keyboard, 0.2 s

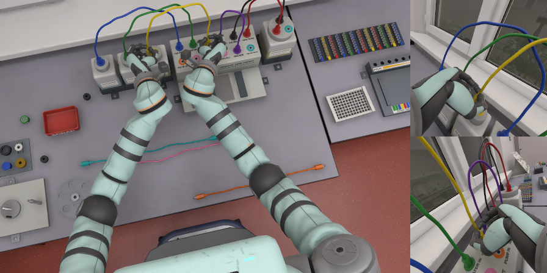R 7 934 539, -36 43 82, 92 3 39, 0, tips 14 32 90, 16 46 91, 5 37 53. L -147 889 484, 36 43 83, 93 -4 -38, 0, tips 14 -32 90, 16 -46 91, 5 -38 53. Base. Camera 1801, 0 97 26, 100 0 0

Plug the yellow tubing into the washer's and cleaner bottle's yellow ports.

R> a5 f3 w11 L> d5 f3 w12 thumb 1 -1 -1 index 1 2 -1
